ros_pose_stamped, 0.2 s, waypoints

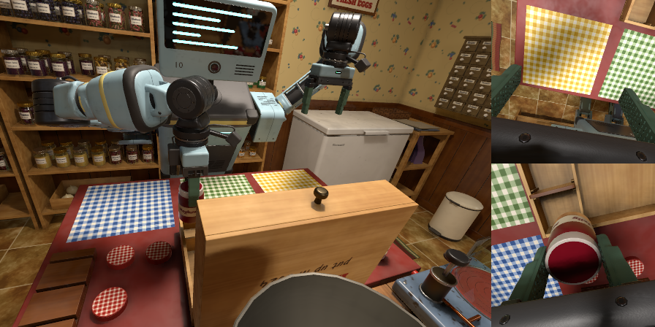R 540 -108 164, 1 0 -100, 100 1 1, 52. L 408 287 321, 0 0 -100, 0 -100 0, 110. Base. Camera 978 -168 468, -83 34 -45, 32 94 11
right_pose: {position: {x: 0.5402, y: -0.1078, z: 0.1643}, orientation: {x: 0.705, y: 0.709, z: 0.002, w: 0.002}}
right_gripper: {position: 0.0519}
left_pose: {position: {x: 0.4076, y: 0.2870, z: 0.3208}, orientation: {x: 1.000, y: 0.000, z: 0.000, w: 0.000}}
left_gripper: {position: 0.1100}
base: {forward: 0.0000, left: 0.0000, turn_left: 0.000}

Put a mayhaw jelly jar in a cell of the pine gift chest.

right_pose: {position: {x: 0.5239, y: -0.0931, z: 0.1573}, orientation: {x: 0.705, y: 0.710, z: 0.002, w: -0.001}}
right_gripper: {position: 0.0404}
left_pose: {position: {x: 0.4077, y: 0.2868, z: 0.3208}, orientation: {x: 1.000, y: 0.000, z: 0.000, w: 0.000}}
